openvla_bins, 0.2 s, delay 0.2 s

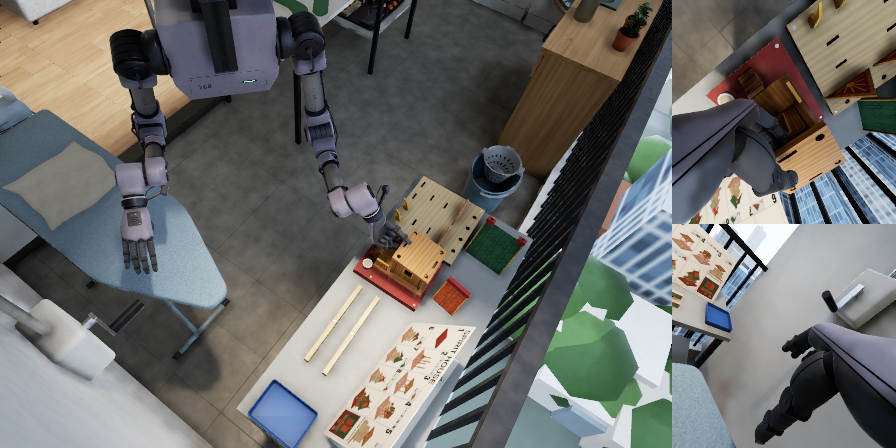R -519 88 1226, -5 82 57, 34 55 -76, 96, tips 15 -12 123, 26 105 124, 5 106 125, -16 106 122, -40 102 103. L 220 62 1400, 81 58 -7, 21 -40 -89, 27, tips 11 -21 124, 22 -63 124, 5 -63 123, -12 -43 56, -28 -41 50. Base. Camera 1381, 6 -52 -85

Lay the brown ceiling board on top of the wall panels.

128 128 128 128 128 128 255 128 128 128 128 128 128 128 128 128 128 128 128 128 128 128 124 125 129 128 128 128 64 128 128 128 128 128 128 128 128 128 128 128 128 128 128 128 128 128 128
